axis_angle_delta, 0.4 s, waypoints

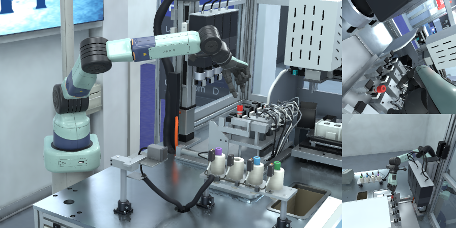R 329 575 269, 22 30 -93, -73 68 4, 33, tips 15 14 124, 15 80 125, 7 43 74, -10 40 66, -22 40 59. Camera 2182 -71 776, -93 20 -29, 21 98 2

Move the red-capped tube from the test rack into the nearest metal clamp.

position: 4.3 -2.9 2.3; rotation: -0.73 0.53 0.44 0.1; gripper: 3.3; thumb: 0.0 0.0 0.0; index: 0.0 0.0 0.0; middle: 0.0 0.0 -0.1; ring: 0.0 0.0 0.0; little: 0.1 0.0 0.1
